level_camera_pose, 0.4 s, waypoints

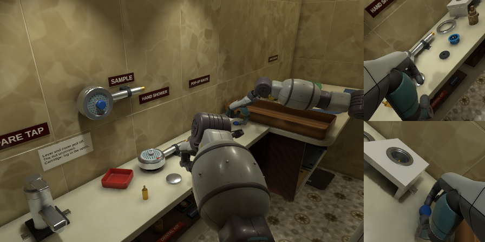R 289 543 1213, 0 100 0, -85 0 53, 12, tips 25 35 133, 26 79 135, 9 55 79. L 31 484 665, 0 100 -1, 48 -1 -88, 16, tips 24 -33 134, 26 -84 135, 9 -55 93. Camera 1348, -1 39 92, 100 2 0
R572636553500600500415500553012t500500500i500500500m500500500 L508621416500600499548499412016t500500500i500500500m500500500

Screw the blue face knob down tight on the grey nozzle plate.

R556606542500600500415500553000t500505498i501493497
